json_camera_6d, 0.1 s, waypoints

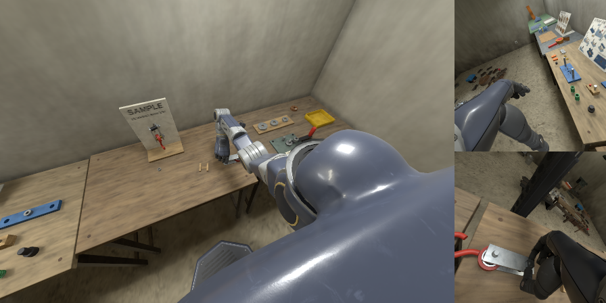R -8 42 826, 0 61 79, 3 79 -61, 8, tips 17 28 106, 18 59 108, 6 43 74, -10 40 66, -22 40 59. L -569 264 166, -21 46 86, 82 -40 42, 96, tips 15 12 123, 21 -106 124, 4 -106 125, -13 -107 122, -28 -104 102. Base. Head -36 53. Camera 1543, 0 -61 -80
{"right": {"position": [-0.008, 0.042, 0.826], "rotation": [0.999, -0.026, 0.022, 0.034, 0.794, -0.607], "gripper": 0.008, "thumb": [0.017, 0.028, 0.106], "index": [0.018, 0.059, 0.108], "middle": [0.006, 0.043, 0.074], "ring": [-0.010, 0.040, 0.066], "little": [-0.022, 0.040, 0.059]}, "left": {"position": [-0.569, 0.264, 0.166], "rotation": [-0.536, -0.792, 0.292, 0.817, -0.399, 0.416], "gripper": 0.096, "thumb": [0.015, 0.012, 0.123], "index": [0.021, -0.106, 0.124], "middle": [0.004, -0.106, 0.125], "ring": [-0.013, -0.107, 0.122], "little": [-0.028, -0.104, 0.102]}, "base": [0.000, 0.000, 0.000], "head": [-0.635, 0.920]}

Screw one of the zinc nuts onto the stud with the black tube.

{"right": {"position": [-0.009, 0.041, 0.827], "rotation": [0.922, 0.312, -0.231, -0.388, 0.732, -0.560], "gripper": 0.001, "thumb": [0.018, 0.033, 0.105], "index": [0.018, 0.055, 0.105], "middle": [0.006, 0.043, 0.070], "ring": [-0.010, 0.040, 0.062], "little": [-0.021, 0.040, 0.056]}, "left": {"position": [-0.568, 0.263, 0.166], "rotation": [-0.525, -0.798, 0.297, 0.824, -0.389, 0.411], "gripper": 0.096, "thumb": [0.015, 0.012, 0.123], "index": [0.021, -0.106, 0.124], "middle": [0.004, -0.106, 0.125], "ring": [-0.013, -0.107, 0.122], "little": [-0.028, -0.104, 0.102]}, "base": [0.000, 0.000, 0.000], "head": [-0.630, 0.920]}
